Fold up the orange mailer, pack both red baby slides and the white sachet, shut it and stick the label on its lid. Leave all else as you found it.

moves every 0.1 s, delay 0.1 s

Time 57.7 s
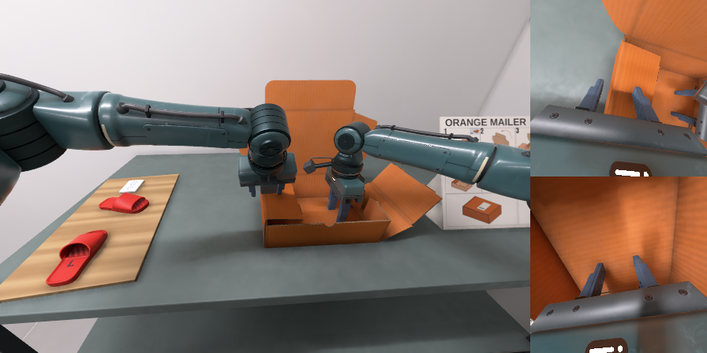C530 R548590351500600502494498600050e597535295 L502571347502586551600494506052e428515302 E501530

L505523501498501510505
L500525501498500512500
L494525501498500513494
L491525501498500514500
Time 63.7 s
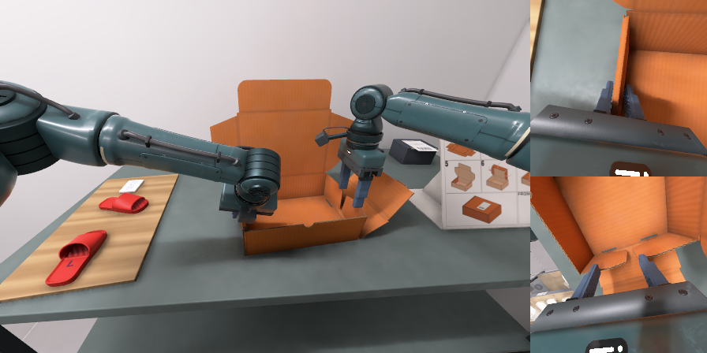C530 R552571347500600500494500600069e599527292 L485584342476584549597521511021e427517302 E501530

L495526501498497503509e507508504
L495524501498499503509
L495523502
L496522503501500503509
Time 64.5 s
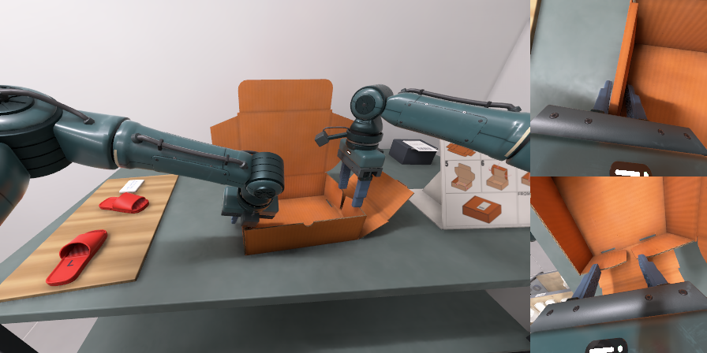C530 R552571348500600501494499600068e599527292 L485587341474586545596522515025e429518304 E501530

R503494501501505502500 L496519504502501502510
R508470503501512505500e505485492 L496519504502501502507
R515456509505525511500 L495518504503500503500
R522461513505537515500
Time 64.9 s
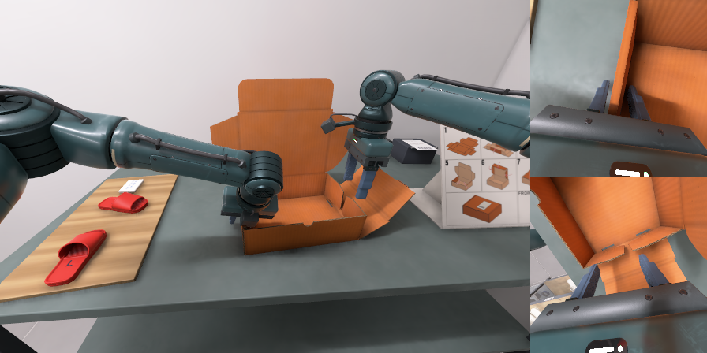C530 R554562348495600502507498600070e600524290 L485588341474586544597522514032e428518303 E501530

R526470515505543518500
R524474514505540517500
R515485509503525511500 L496515504
R505496505 L496512504
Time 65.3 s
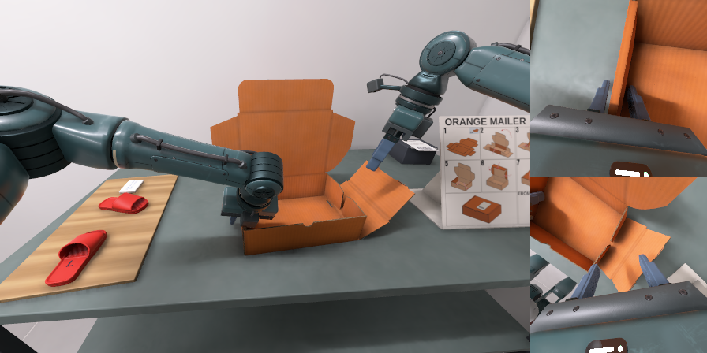C530 R565549353476595519561500579070e609523282 L485588341474586544597522514032e428518303 E501530

hold
hold
L496512504
hold
hold
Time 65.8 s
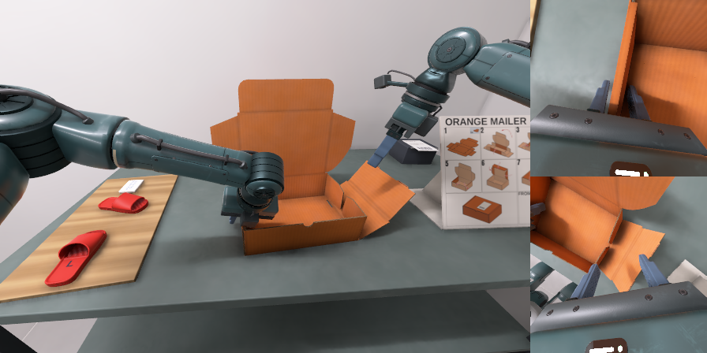C530 R565548353475595520564501577070e610523280 L485587341473585545596523514032e429518303 E501530

hold
R500502503
R500503503
hold
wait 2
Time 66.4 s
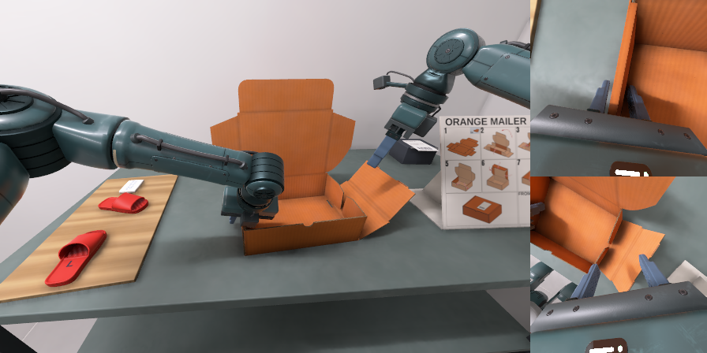C530 R565549353475595520563501577070e610523281 L485587341473585545596523514032e429518303 E501530

R510502506500511505460e508502491
R520503509501522510460e515505485
R525504510502526512460e517507484
R524504511502525512460
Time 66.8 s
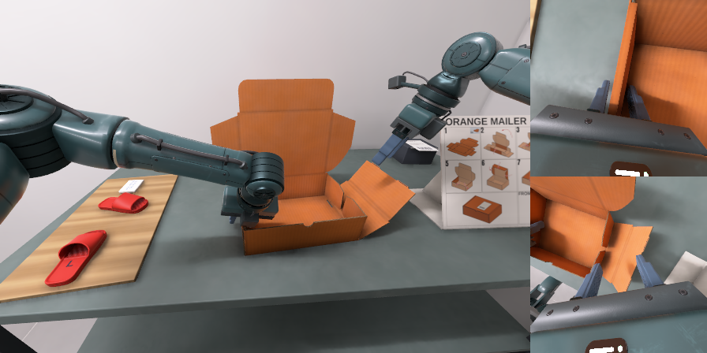C530 R571549355471592527578507562056e613524278 L485587341473585545596523514032e429518303 E501530

R524504511502525511460
R523505511502525511468
R521511510501524511500
R518519509501521511500
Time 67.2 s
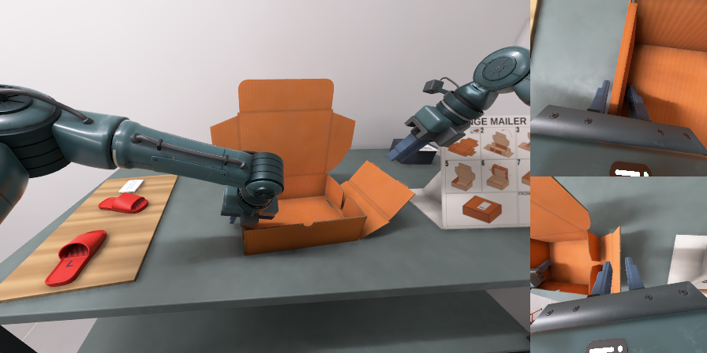C530 R581551359468585541593521530020e620528271 L485587341473585545596523514032e429518303 E501530

R508527505501513508500
R499533502500505504500
R494536501499501502500
R491536500499500502504e503509497
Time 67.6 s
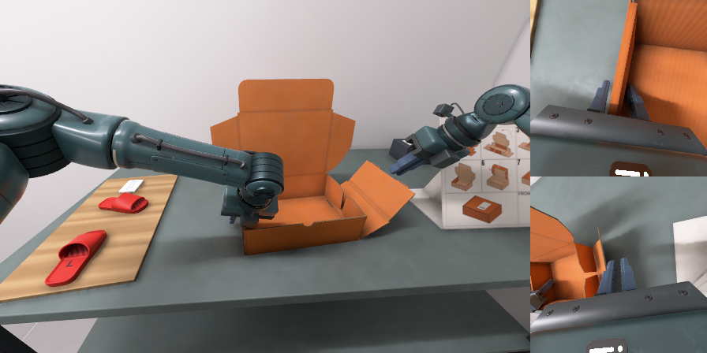C530 R584562361467582547594530515010e624534266 L485587341473585545596523514032e429518303 E501530

R480532498499500505500e502507498
R469525496499500508512e501506499
R472514496498500509500
R479503497498500509517
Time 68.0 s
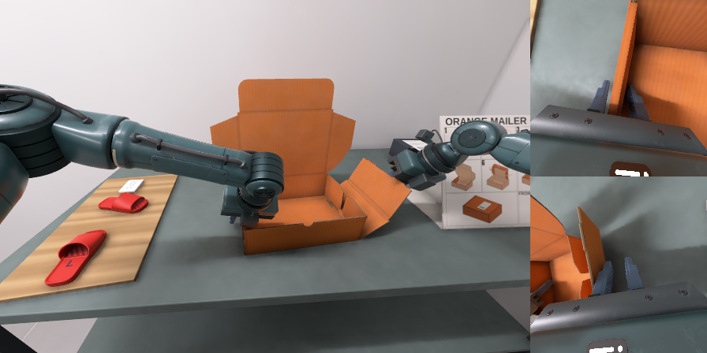C530 R575574359460579547591538514024e625538265 L485587341473585545596523514032e429518303 E501530

R477498498498499510500
R471499497498498510522
R466504496500499506500
R466507497501499502508
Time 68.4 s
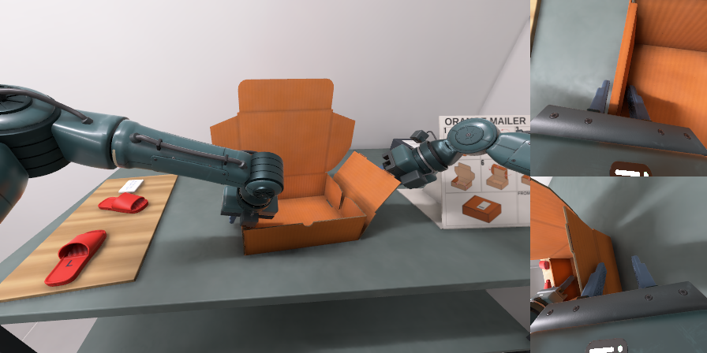C530 R566570358448574544585552512051e624538266 L485587341473585545596523514032e429518303 E501530

R467504497502499495500
R466504496503499487500
R465506496504498481500
R469507496505497479500
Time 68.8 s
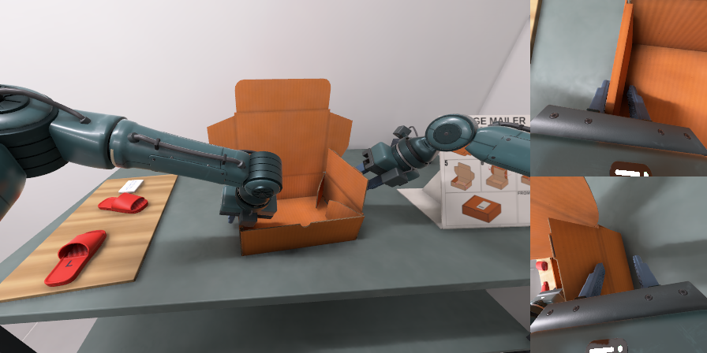C530 R554569356456578545589544512053e622536270 L484587341474585545596523513033e428518303 E501530

R478504497504498479500e481480520
R485507499504499478509e480479519
R490512500504500479500
R495517501503500481504
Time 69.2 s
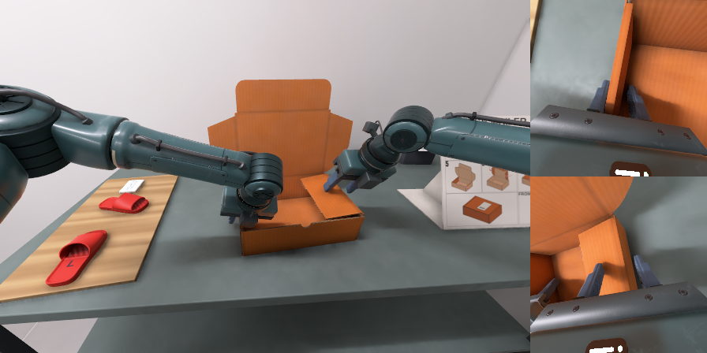C530 R546570355481584550598514515059e614528278 L484588341473585545596523514033e428518303 E501530

R499526502501499483500
R503535502499499485494
R507544503498500485500
R501504504499500500500 L501503504499500500500
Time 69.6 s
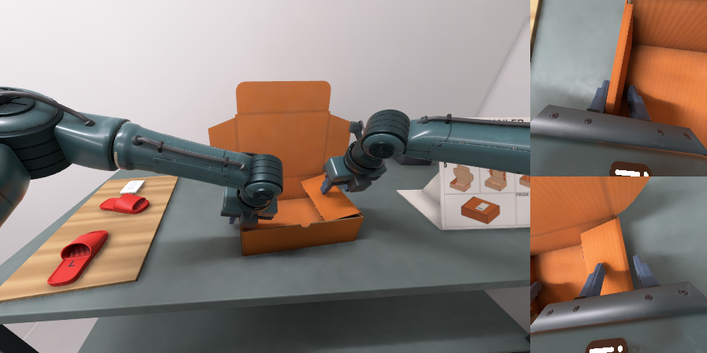C530 R545570356495582557599495515052e610525283 L485588342473585545596523514033e429519304 E501530

R500504504497500503500
hold
hold
hold
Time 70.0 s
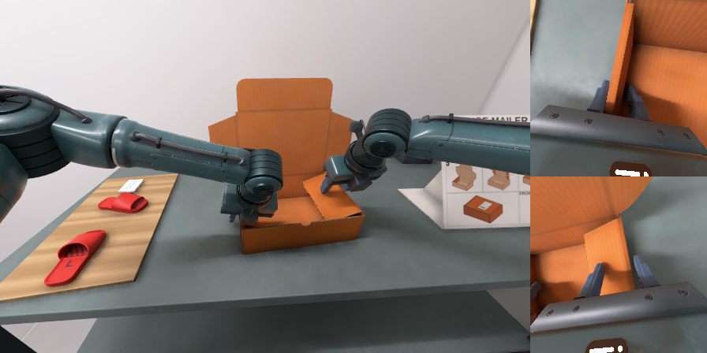C530 R545570355494583556599497516053e610525282 L485587341474586544596522514033e428518303 E501530

hold
hold
R500502501500500500512 L499504500
R498502499497501501500 L499508500
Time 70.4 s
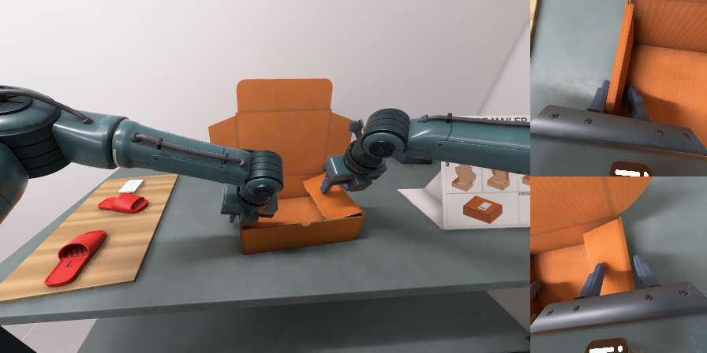C530 R545570355494583556599496516053e609525282 L485587341474586544596522514033e428518303 E501530

R496503498494502502523 L499511500
R494505498 L499511500
R494508499
R497512500500500499494e498500502
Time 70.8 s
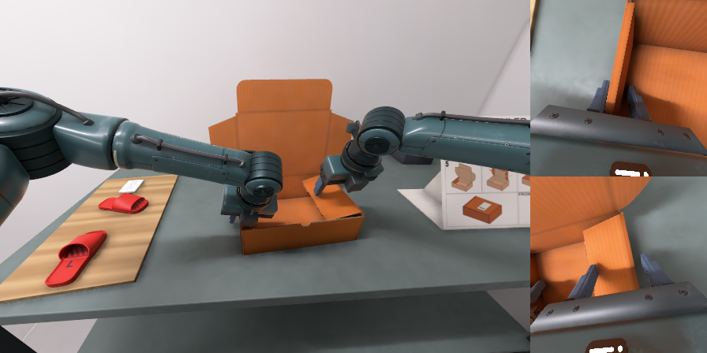C530 R543571354494585551599499514076e608525283 L485588341474586544596522514033e428519303 E501530

R502516501500500498486
R505515502500500496500 L499510501
R506514502500500494492
R505512502501500493500
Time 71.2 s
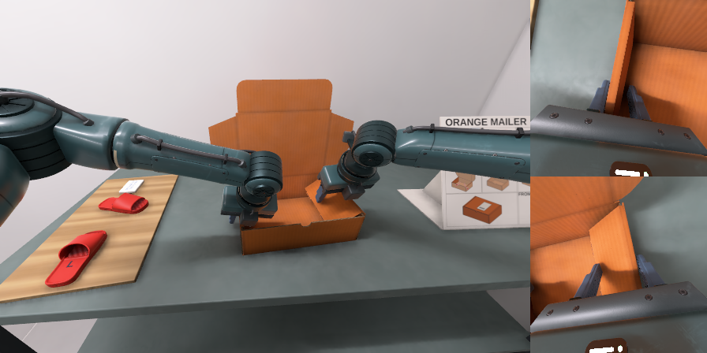C530 R544577354497585552599495514059e607526284 L485588341474586543597522514033e428519303 E501530

R506511502501500493492
R507509502501500493500
R507507502501500493490
R506506502501500493491
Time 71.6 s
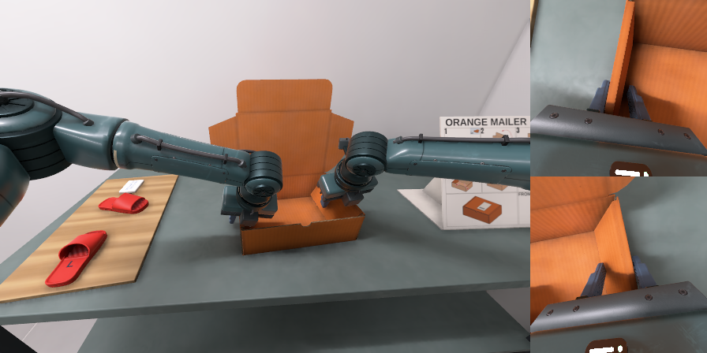C530 R546580355506584553598484514045e606526286 L485588341474586543597522514033e428519303 E501530

R505507502500500495490 L499510501
R505507502500500497490
R505506502500500499482
R507507502
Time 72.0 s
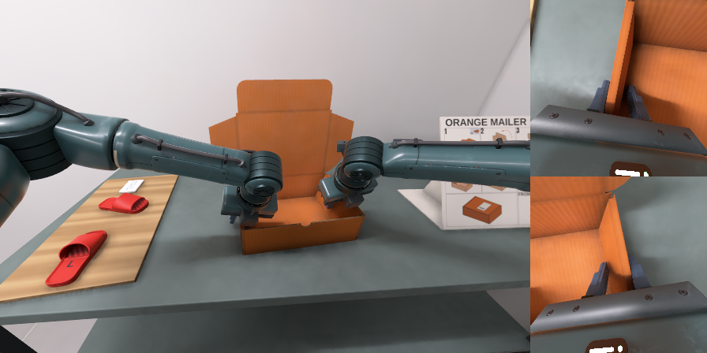C530 R548581355510583554597479514034e605526286 L485588341474586543597522514033e428519303 E501530

R506508502499501498490
R505508502499501497490
R504508502499501497490
R504508502499501497490
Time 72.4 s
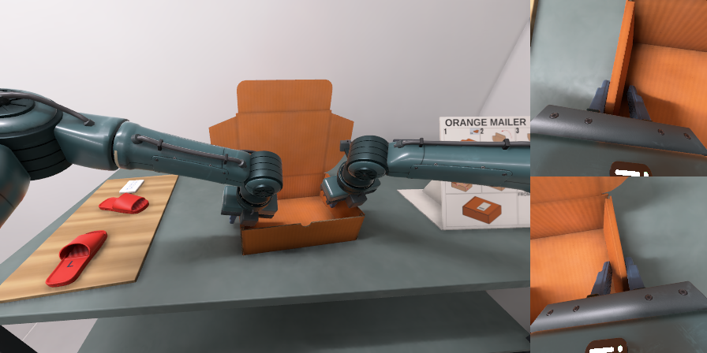C530 R549581355509583554597480515023e606526286 L485588342474586543597522514033e428519303 E501530

R502509501499501497490
R501509501499501498490
R501509501499501498491
R501509501499501498491
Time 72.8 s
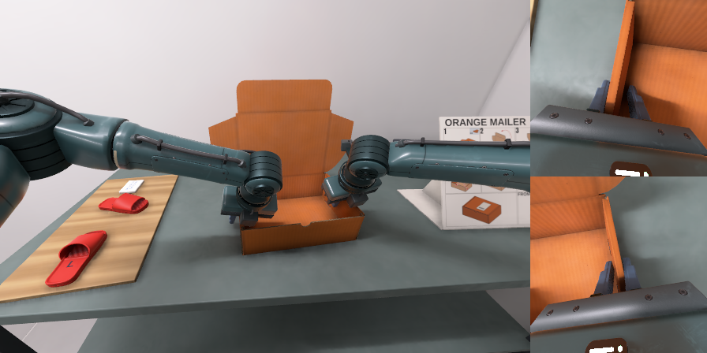C530 R550581355509584554597480514018e607527285 L485588341474586543597522514033e428519303 E501530

R501509501499501497491
hold
hold
R502508495500503497500 L499510501502503502500
R503507489500506497500 L499510501502506502500
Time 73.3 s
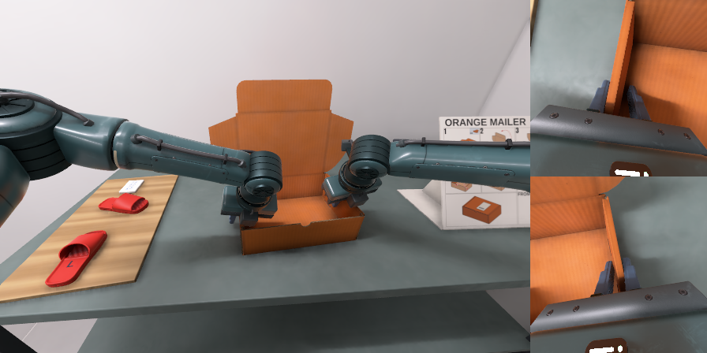C530 R550581355508584554597481515018e607527285 L485588342474586543597522514033e428519303 E501530

R503506485500508496500e496495502 L499510501502506501500
R502505486500507496500e496494502 L498510501502506501500
R501505491500505496500
hold
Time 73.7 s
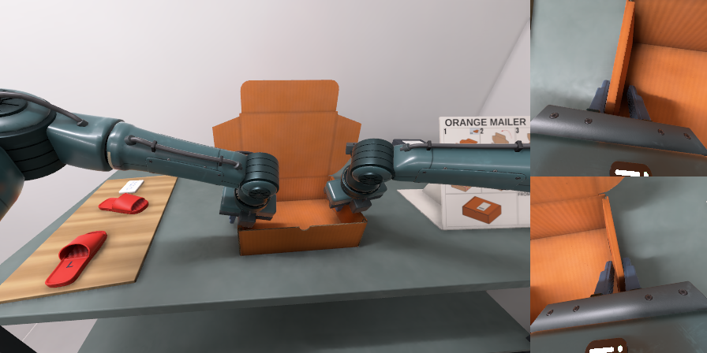C530 R551581350512584553598481507018e608526284 L485588341478586545597522506033e426519303 E501530

hold
hold
R501512501499501497509
R502519502
R502525502499501496509
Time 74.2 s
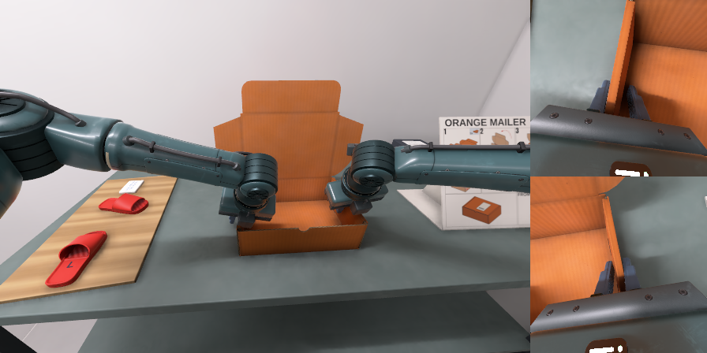C530 R551582349513584553598481506019e608526284 L485588341478586546597522505032e426519303 E501530

R501525502499500498509
R501522501499501498509
R500519501500501499509
R500518502 L499510501
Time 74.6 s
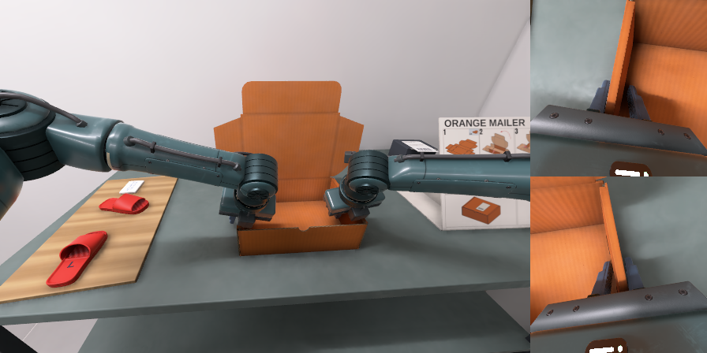C530 R551586350515584552598479506024e607528285 L485588342478586546597522505032e426519303 E501530

hold
R500516502502500499500
hold
R500516502502500499510
R500516502502500499508
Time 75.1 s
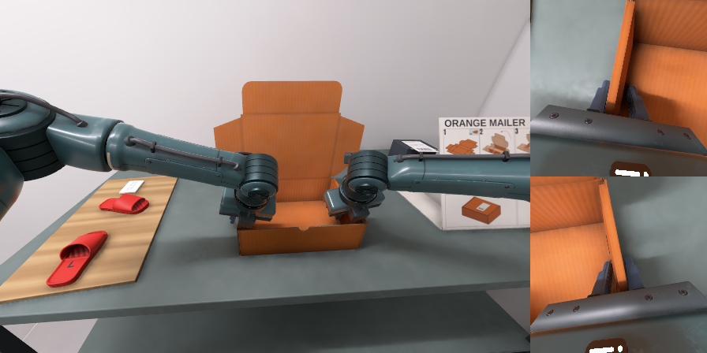C530 R552586350515584551598479506024e607528285 L485588342478586545597522505032e427519303 E501530

hold
R500516503
hold
hold
R500505503502501499510 L498502503505501500510
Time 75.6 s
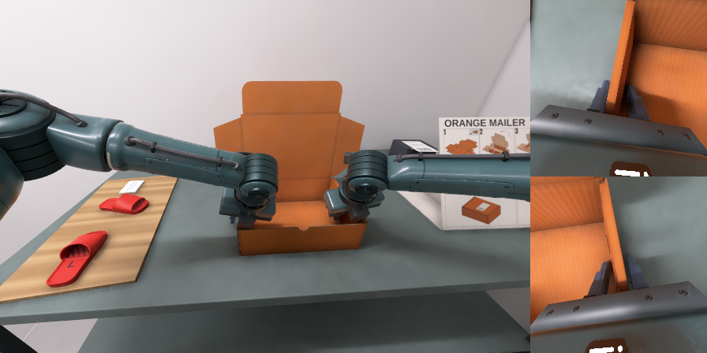C530 R551587350515585551598479507032e607528285 L485588342478586545597522505032e427519303 E501530

R500491502501501500513 L499491505506501499513
R498469501498501504500e502486493 L500471502501500494500
R496450498493502510500e502481491 L503451497494499488500
R495442495489502512500e501481492 L504443494490498486500
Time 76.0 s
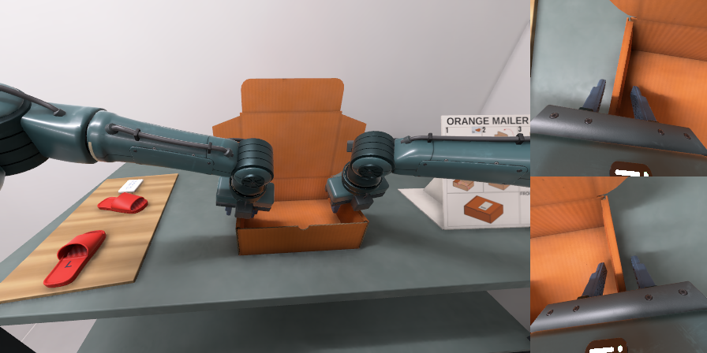C531 R551577349511588547598484506045e607525283 L485579341484587546599516505045e423516300 E501530

R498447496488499511500e499484494 L500447494489499486500
R512468500490486503500e504494493 L477465487490498491500
R528488504494472494500e510502491 L451483480490497496500
R537498507496465489500 L437494478490497498500
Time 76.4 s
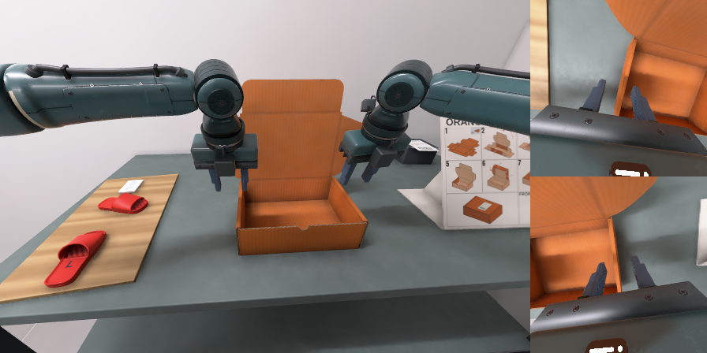C530 R554559348498595532598495521045e608519280 L479560337497595531600501507045e413511295 E501530

R538500507497464488500 L434498479490497499529e448511469
R536500509498464489500 L433501479491497499500e452514465
R535500512500464489500 L433503478491497500500e455518463
R530500519504465488500 L432506478491498500500e460521462
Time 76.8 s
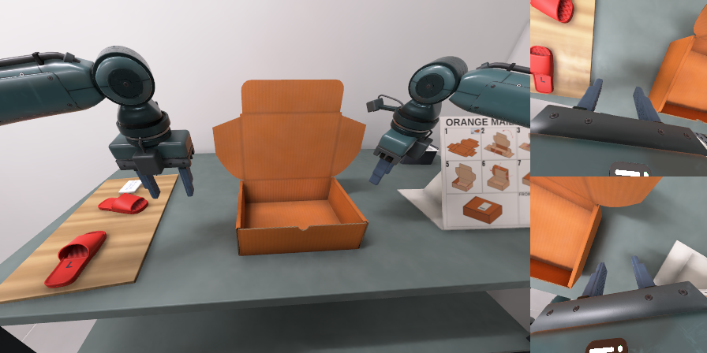C530 R570559351498596528571481568045e613522276 L450559328499598518599499511060e390516281 E501530

R526500527507465487500 L433507478491498500500e464522460
R523500533510466488500 L433509478492497500500e469524460
R520500534511468489500 L434512480492497500500e475524462
R512500521507480493500 L439524487493498500500
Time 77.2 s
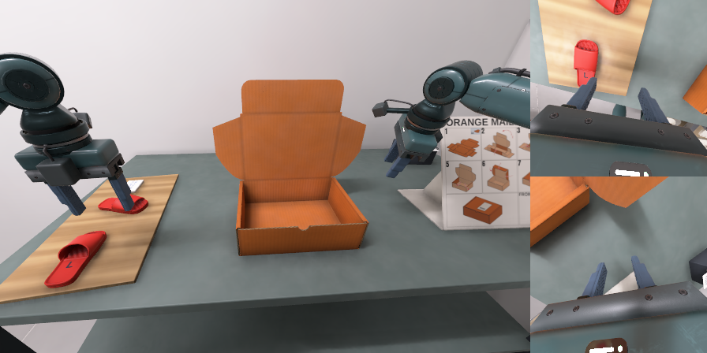C531 R582559363499592539524463590045e614525276 L421561319499600507599500515074e374526264 E501530

L449533496495499500500
L469525500
R500500500 L489510500
hold
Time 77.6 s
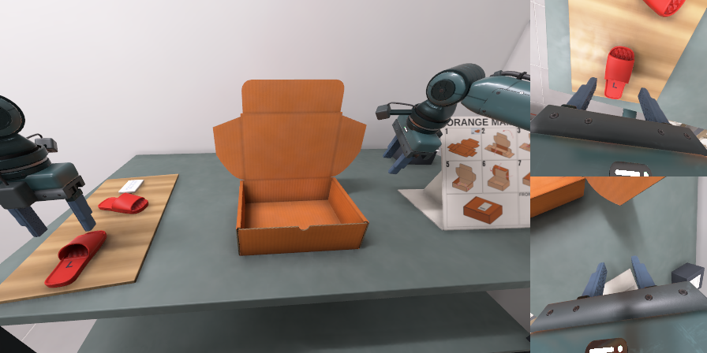C531 R584558366499591542512458590045e614526277 L404571317500600501599500516074e368535253 E501530

hold
hold
hold
R500500499
R499499498 L501500499
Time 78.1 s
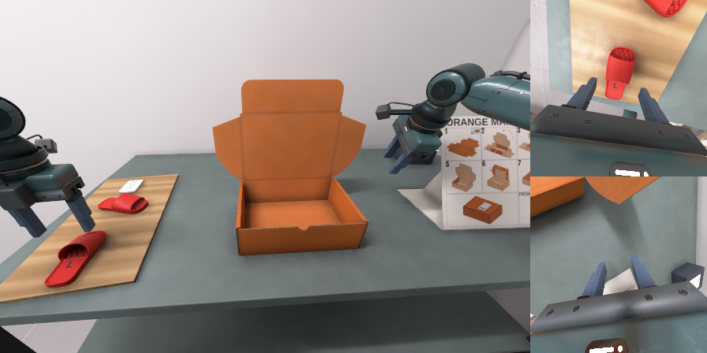C531 R584559367499591542512458590045e614526277 L404571317499600501599500516074e368535253 E501530

hold
hold
hold
L499514501500500500493
L499527501499500500500
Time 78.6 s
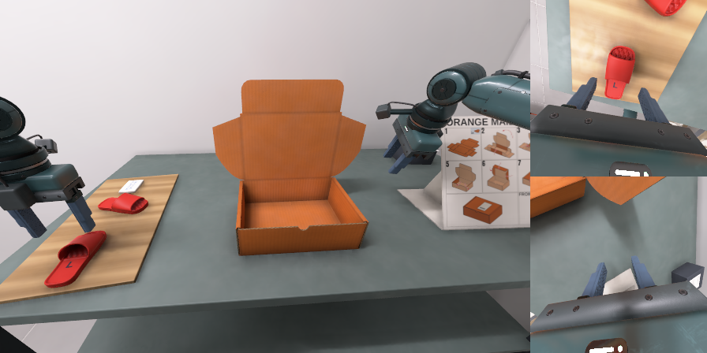C531 R584558366499591542512458590045e614525276 L404571317499600501599501516074e368535253 E501530

L499530501499500500495
L500526500
L500521500
L499516501500500499500
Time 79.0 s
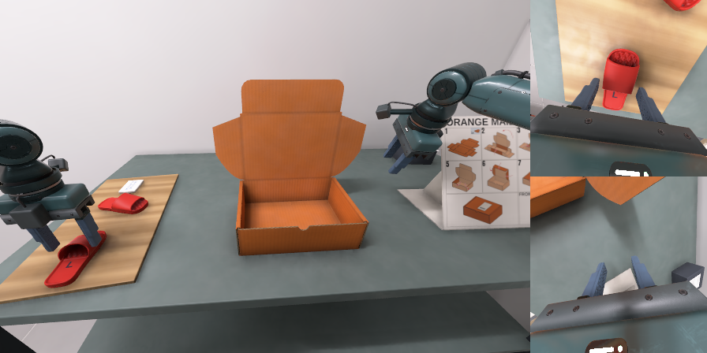C531 R584558366499591542512458590045e614525276 L404583317499600500599501516066e367538252 E501530

L500509501
L500503500500500500500
hold
L500500500500500500493
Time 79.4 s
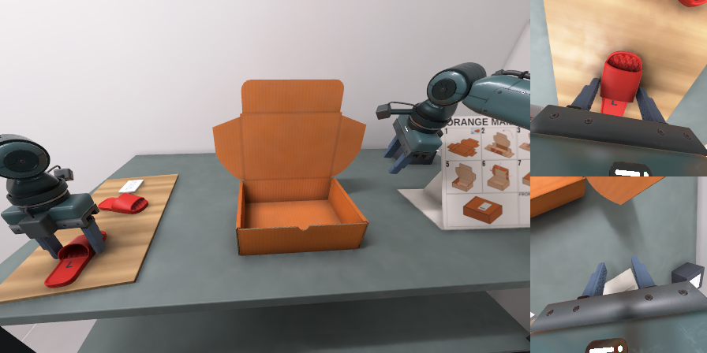C531 R584558366499591542512458590045e614525276 L404587317500600500599500516066e367539252 E501530

hold
L500500500500500500493
hold
L500500500500500500493
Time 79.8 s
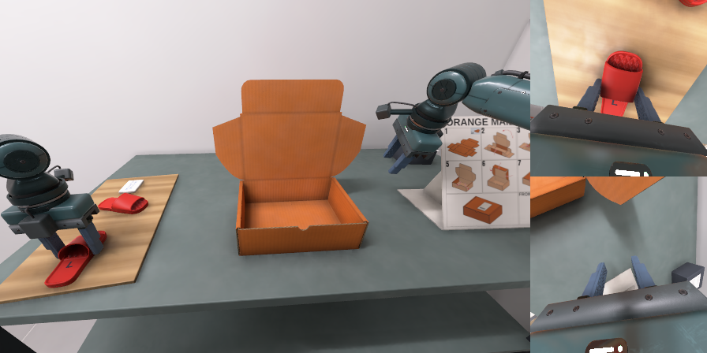C531 R584558366499591542512458590045e614525276 L404587317500600500599500516055e367539252 E501530

hold
hold
L500501500500500500493
hold
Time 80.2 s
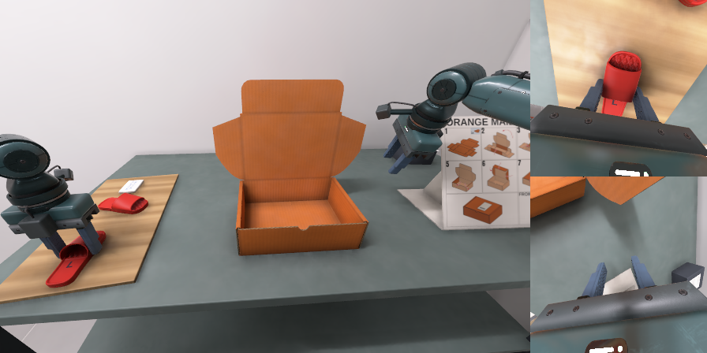C530 R584558366499591542512458590045e614525276 L404587317500600500599500516050e367539252 E501530

hold
L500501500500500500493
L500496500
L504472498
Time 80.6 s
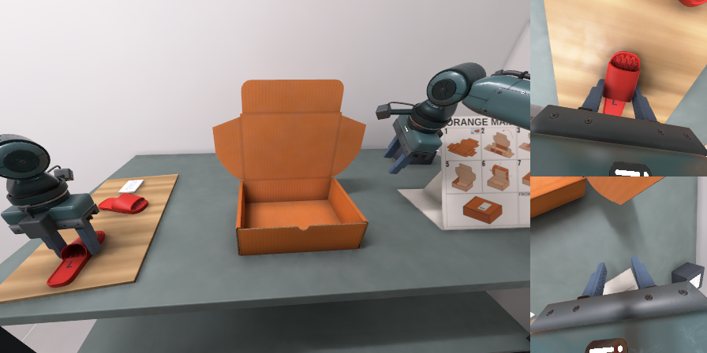C530 R584558366499591542512458590045e614525276 L404587317500600500599500516046e367539252 E501530

L511446497e504483507
L527443503500501500493
L543455510500502500500
L556472517500502499493
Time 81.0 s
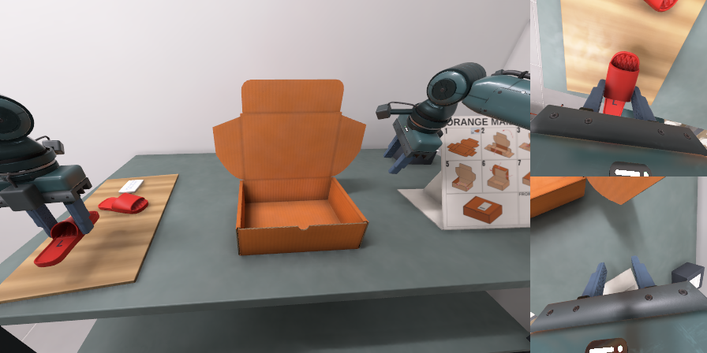C530 R584558366499591542512458590045e614525277 L409569317500600501599500516044e369533256 E501530

L562484521500502499500
L565490522500503499500e534476543
L566492521500503499500e539477541
L566493519501502499500e542481538
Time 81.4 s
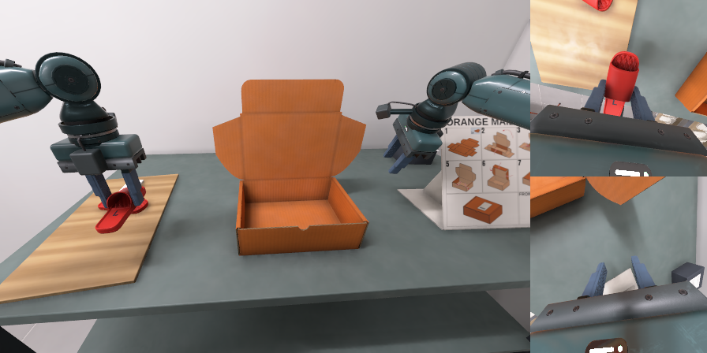C531 R584558366499591542512458590045e614525276 L435560325501600500599499512042e382522274 E501530

L567496517501502499504e546485535
L567499515e548488532
L568502512501501499500e551491529
L568503511501501499500e554494526
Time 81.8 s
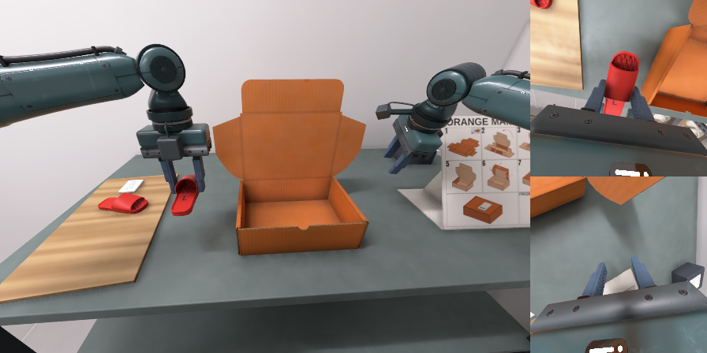C531 R584558366499591542512458590045e614525276 L465558332501600500600499509042e402514290 E501530

L568504510501501499500e558497522
L569504510501501499500e561499517
L568504510501501499500e564502513
L568503511e567504508
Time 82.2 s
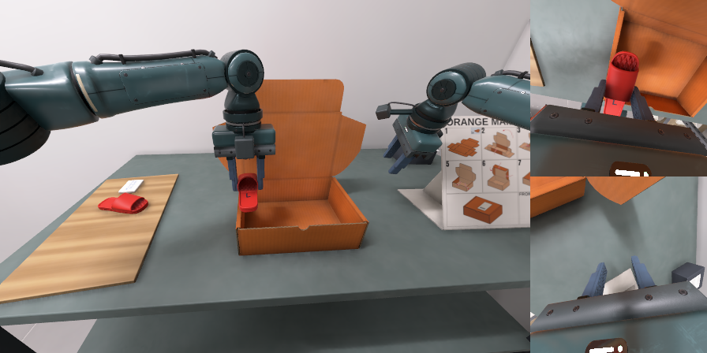C531 R584558366499591542512458590045e614525276 L495560336502600500600498508042e428512300 E501530

L566503510501501499500e570507502
L559503509e566510496
L551503509501501499500e562512491
R500499500 L542502508
